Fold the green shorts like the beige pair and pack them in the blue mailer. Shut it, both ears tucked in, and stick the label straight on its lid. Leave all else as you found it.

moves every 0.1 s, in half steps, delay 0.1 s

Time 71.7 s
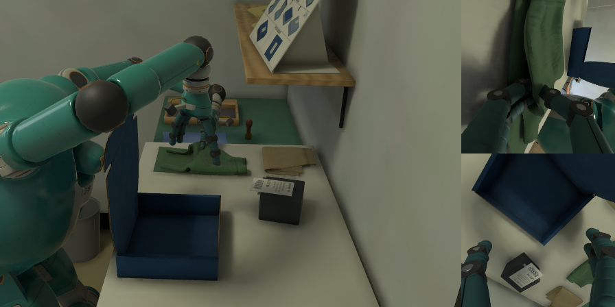C525 R485632532500600500431500573126t500425646i512574647m488574647e446583469 L484683644485550415491413451000t500507646i512497647m488495648e421636696

L500500502t500510498i500487499m500489498
L499498504t500517500i500481500m500483499
Lt500519501i500480501m500481500
L501498506t500512501i500488501m500488501
L501496520t500504500i500496500m500496500
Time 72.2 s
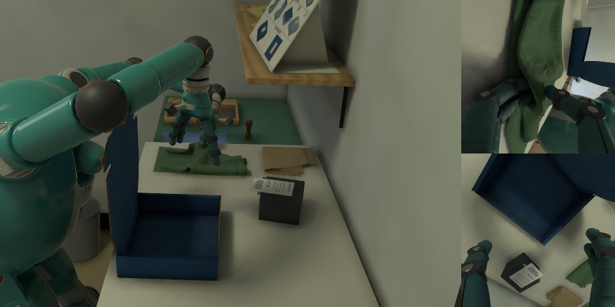C525 R485632532500600500431500573126t500425646i512574647m488574647e446583469 L484682645485550415491413451026t500523646i512479646m488479646e421635696

L502492535
L501488541502500500500t500499500
L499486538506500499500
L498482524508500499500
L498478510508500499500
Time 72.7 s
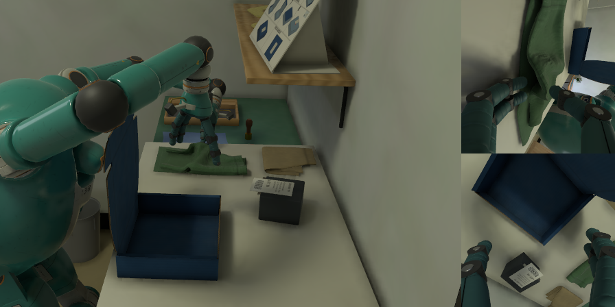C525 R485632532500600500431500573126t500425646i512574647m488574647e446583469 L484680654485553416491415448030t500524645i512477646m488477647e420633697

L494474501513500498500
L488470498519498495500
L484466497525498494500
L480466499529496495500
L478470498531496495500
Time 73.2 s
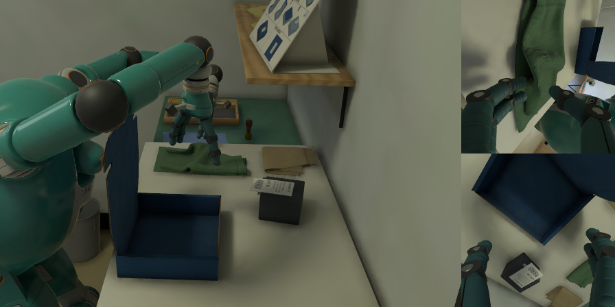C525 R485632532500600500431500573126t500425646i512574647m488574647e446583469 L481672654488567427489426434030t500524645i512477646m488477647e413623700

L478474496533498496500
L481482495533498496500
L481488495529500495500
L481492491527500497500
L482494485529500497500
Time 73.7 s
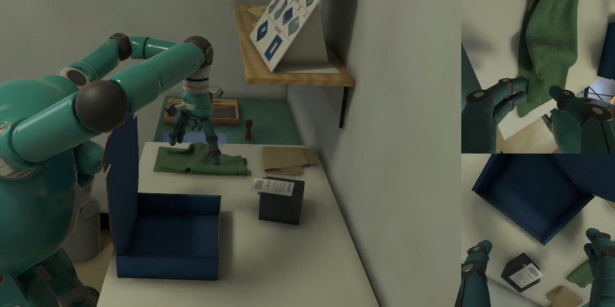C525 R485632532500600500431500573126t500425646i512574647m488574647e446583469 L475667654493586450487450415030t500524645i512477646m488477647e407614701

L483496479529500497500
L484496477527500497500
L484498475525500496500
L484498473523500496500
L485498471523500498500
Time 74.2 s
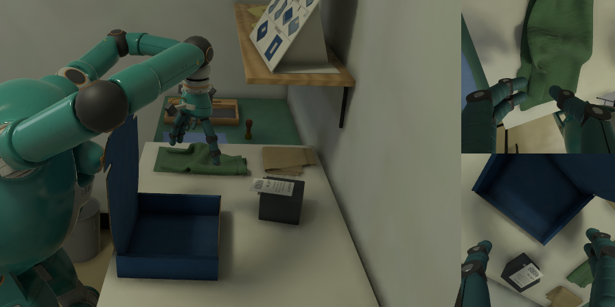C525 R485632532500600500431500573126t500425646i512574647m488574647e446583469 L471667648497597474486474404030t500524645i512477646m488477647e409612700

L487498471521500497500
L486498473519500497500
L486500473518500499500
L489500472518500499500
L490500474516500499500
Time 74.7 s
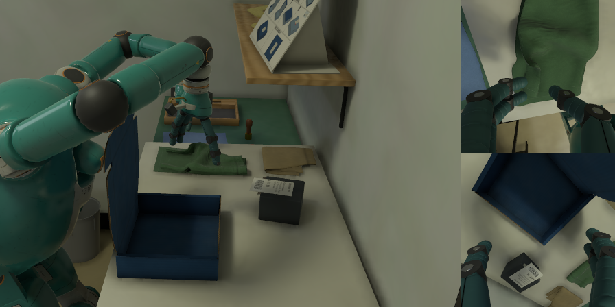C525 R485632532500600500431500573126t500425646i512574647m488574647e446583469 L467666641499600493486493401030t500524645i512477646m488477647e417613697

L493500485510500500500
hold
hold
hold
L496502501502502498500
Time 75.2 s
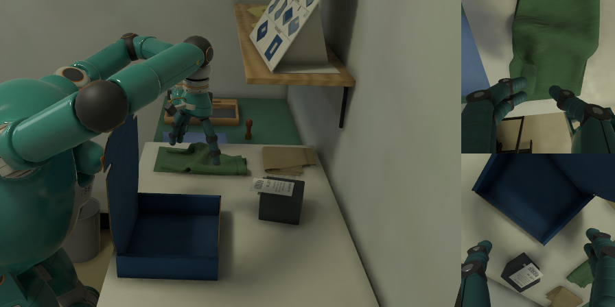C525 R485632532500600500431500573126t500425646i512574647m488574647e446583469 L466666639500600500486500401030t500524645i512477646m488477647e419614696

L489504502506502499500
L487506502508502499500
L487508502509502497500
L487508502509502497500
L487510502511502498500
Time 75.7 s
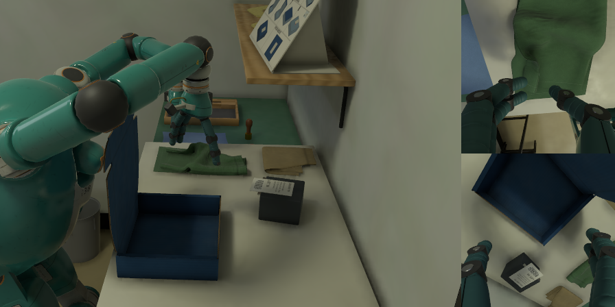C525 R485632532500600500431500573126t500425646i512574647m488574647e446583469 L463668639502600506484506402030t500524645i512477646m488477647e419614696

L488512500511504498500e504496499
L487512502510504500500
L487514502512504500500
L487518502513504498500
L490520500513504496500
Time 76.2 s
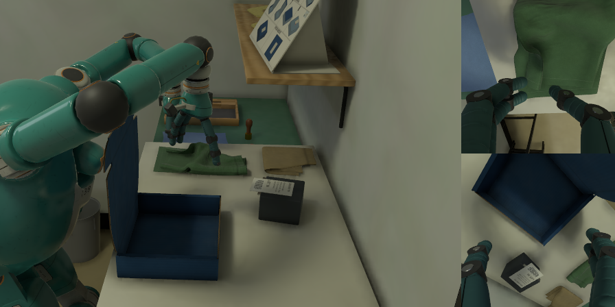C525 R485632532500600500431500573126t500425646i512574647m488574647e446584468 L460671640503599516481516403030t500524645i512477646m488477647e421614695

L492520501513504498500
L496522501513504498500
L496524501513504496500
L498526502513504496500
L498528500513504498500
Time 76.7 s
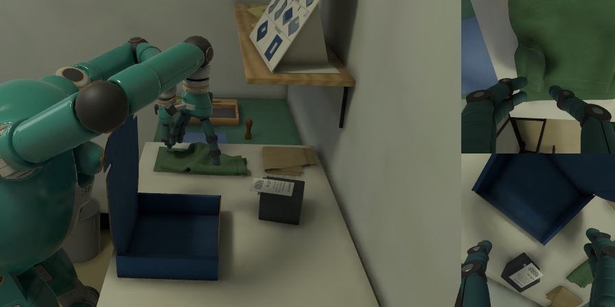C525 R485632532500600500431500573126t500425646i512574647m488574647e446584468 L458677641507596528478529407030t500524645i512477646m488477647e427618693

L500530500513504498500
L500528500513504496500
L500520502
L501512506
L502506513502500500500
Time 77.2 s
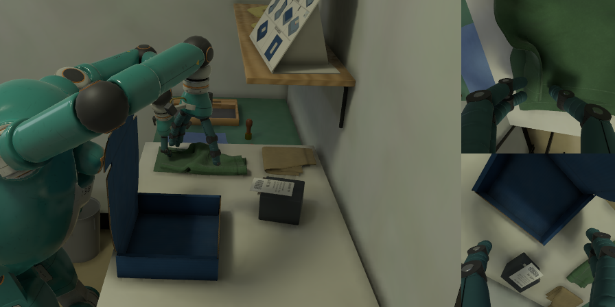C525 R485632532500600500431500573126t500425646i512574647m488574647e446584469 L458684641510592537476538411030t500524645i512477646m488477647e431623691

L505504517
L506502521
L506500523
L504500515
L501502506
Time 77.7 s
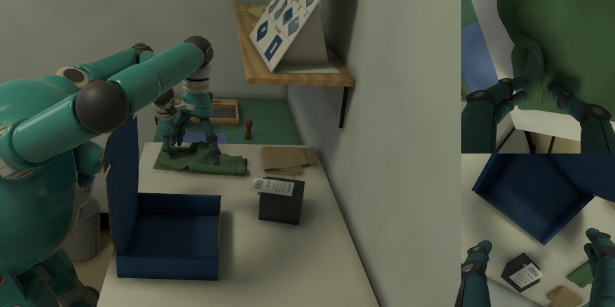C525 R485632532500600500431500573126t500425646i512574647m488574647e446584468 L459684646510592538475539411029t500524645i512477646m488477647e427622693

hold
hold
hold
L500498500
L500496500
L502496502
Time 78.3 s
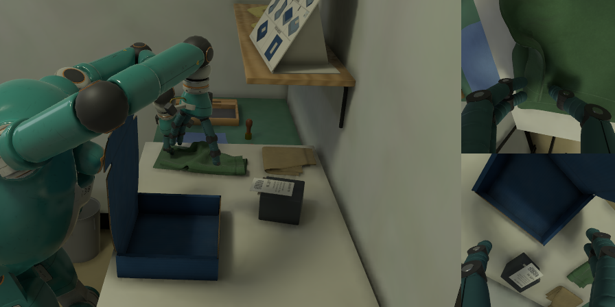C525 R485632532500600500431500573126t500425646i512574647m488574647e446584468 L460684646510592538476539411029t500523645i512477646m488477647e427621693

hold
L501500504
L503500507
L505500509
L504500511
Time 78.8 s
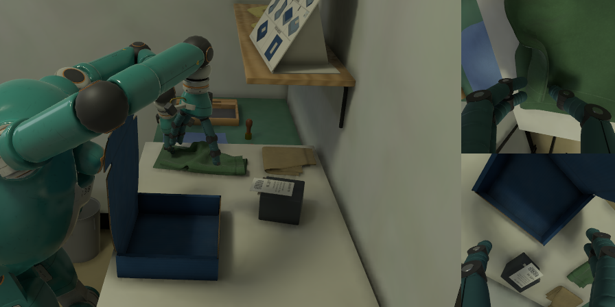C525 R485632532500600500431500573126t500425646i512574647m488574647e446584468 L460684648510592538476539411029t500524645i512477646m488477647e426621694

L504500513
L504500513
hold
hold
hold
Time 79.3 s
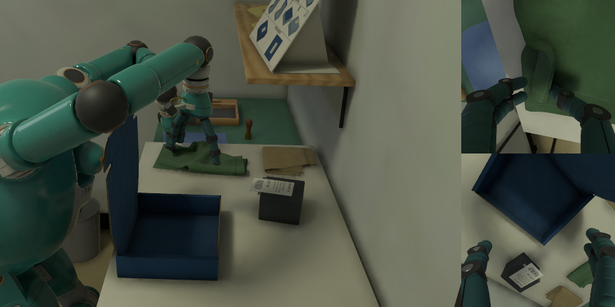C525 R485632532500600500431500573126t500425646i512574647m488574647e446584468 L461684650510592538476539411029t500524645i512477646m488477647e424620695

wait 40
L500500502t500495500i500504500m500505500
L500502502
L502502502t500495500i500504500m500505500
L502502502t500495500i500504500m500505500
Lt500495500i500504500m500505500
L500502502t500495500i500504500m500505500
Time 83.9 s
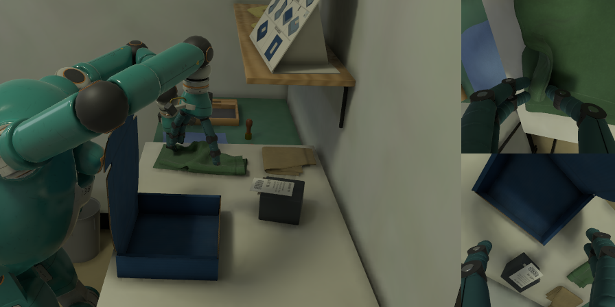C525 R485632532500600500431500573126t500425646i512574647m488574647e446584468 L461684651510592538475539411017t500517645i512482646m488483647e423620695

Lt500495500i500504500m500505500
L500502502t500495500i500504500m500505500
L502502502t500495500i500504500m500505500
L502502502t500495500i500505500m500505500
L500502502t500495500m500505500
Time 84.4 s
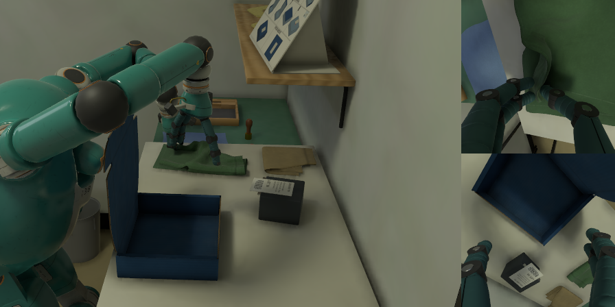C525 R485632532500600500431500573126t500425646i512574647m488574647e446584468 L461685651510592538476539411004t500510645i512488646m488490647e423620695

L500502502t500495500i500505500m500505500
Lt500495500i500505500m500506500
Lt500494500i500505500m500506500
Li500506500m500507499
Lt500498498i500507499
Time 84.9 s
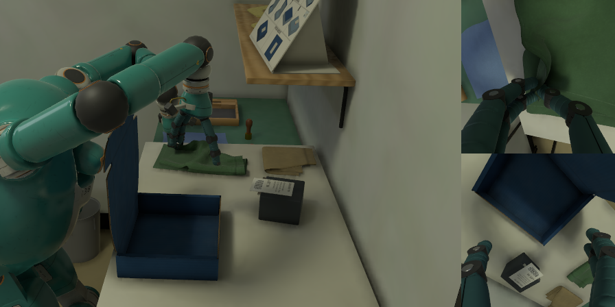C525 R485632532500600500431500573126t500425646i512574647m488574647e446584468 L461685652510592538476539411000t500506648i512492648m488493649e423620695

Lt500498498i500508499m500505498
Lt500488494i500508496m500510495
Lt500477489i500513492m500517491
Lt500469482i500520488m500523487
Lt500469481i500522487m500524486
Li500522488
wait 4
L500494502492500501500
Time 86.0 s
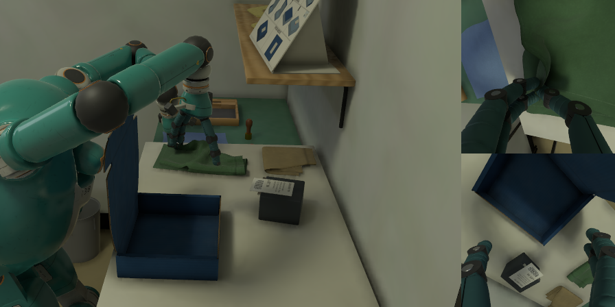C525 R485632532500600500431500573126t500425646i512574647m488574647e446584468 L461685651510592538476539411000t500506647i512494647m488496648e423620695

L499490504483498503500
L499488506481498505500m500524487
L499488506481498505500
L499488504479498505500
L499488504477498506500
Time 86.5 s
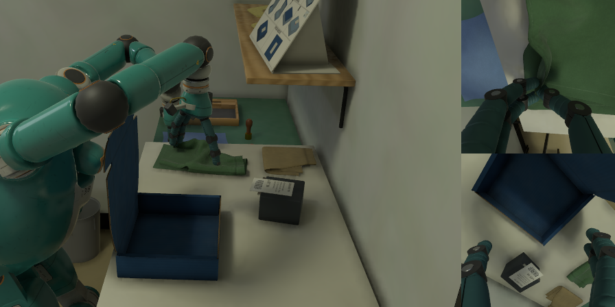C525 R485632532500600500431500573126t500425646i512574647m488574647e446584468 L461682652506598521476522405000t500505647i512494647m488496648e413615699

L497490506477498506500
L497490508477498506500
L497492508475496506500
L497494508473496505500
L494496509473496505500
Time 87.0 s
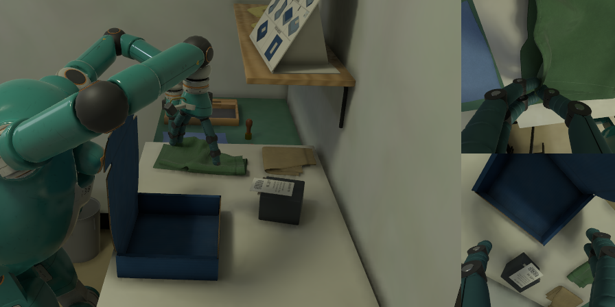C525 R485632532500600500431500573126t500425646i512574647m488574647e446584468 L460680653500600497478497402000t500505646i512494647m488496648e403610701

L494496509471496505500
L492498511468496507500
L490498512468496507500
L490500512471496505500
L490500510471496505500
